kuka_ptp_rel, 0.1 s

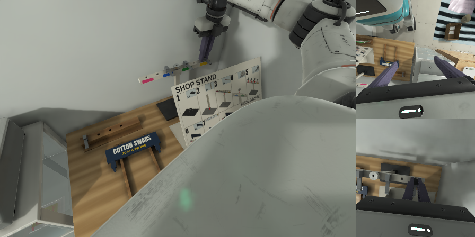R joints 103 73 -97 66 -91 86 10, 497 -601 235, 17 -5 -98, -30 -95 0, 13. L joints 153 39 -111 104 140 -100 60, 329 174 462, 0 0 -100, 0 100 0, 128. Torso joints 388. Base. Head -46 50. Camera 124 -55 573, 45 -46 -76, -72 -70 0

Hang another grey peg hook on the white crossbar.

R: GRIP(27.7)
